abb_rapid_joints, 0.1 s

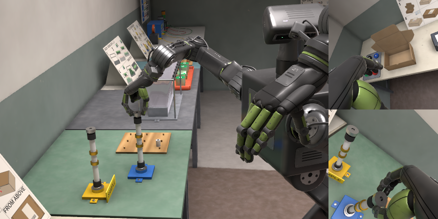R joints 139 72 -119 128 76 -87 77, 411 -323 249, -1 0 -100, 91 -42 -1, 27, tips 16 25 124, 24 67 125, 6 66 125, -10 43 56, -22 42 51. L joints 26 116 14 93 116 -90 9, 327 462 457, 0 0 -100, -100 0 0, 96, tips 15 12 123, 21 -106 124, 4 -106 125, -13 -107 122, -28 -104 102. Torso joints 353. Base. Camera 657 1010 757, -24 -91 -35, -96 27 -5
T_ROB_R: MoveAbsJ [138.6,72.5,-119.1,128.1,75.9,-87.3,76.9], vmax, fine, tool0;
T_ROB_R: g_MoveTo 26.9;
T_ROB_R: Set_thumb [16.1,24.6,124.5];
T_ROB_R: Set_index [24.0,66.6,125.3];
T_ROB_R: Set_middle [6.4,66.4,125.0];
T_ROB_R: Set_ring [-10.0,42.8,55.7];
T_ROB_R: Set_little [-21.8,41.6,51.1];
T_ROB_L: MoveAbsJ [25.8,116.0,14.1,92.8,115.5,-90.3,8.7], vmax, fine, tool0;
T_ROB_L: g_MoveTo 96.0;
T_ROB_L: Set_thumb [15.0,12.0,123.1];
T_ROB_L: Set_index [21.1,-105.7,124.2];
T_ROB_L: Set_middle [4.0,-106.2,125.3];
T_ROB_L: Set_ring [-12.6,-106.9,121.5];
T_ROB_L: Set_little [-28.2,-104.4,102.2];
Set_torso [353.3];
Set_base [0.0,0.0,0.0];

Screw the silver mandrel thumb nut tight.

T_ROB_R: MoveAbsJ [138.1,77.3,-117.5,127.4,78.2,-81.4,61.3], vmax, fine, tool0;
T_ROB_R: g_MoveTo 37.1;
T_ROB_R: Set_thumb [15.1,18.6,124.5];
T_ROB_R: Set_index [24.0,73.7,125.3];
T_ROB_R: Set_middle [6.5,73.4,125.0];
T_ROB_R: Set_ring [-10.0,41.8,56.7];
T_ROB_R: Set_little [-21.2,41.0,51.3];
Set_base [0.0,0.1,0.0];
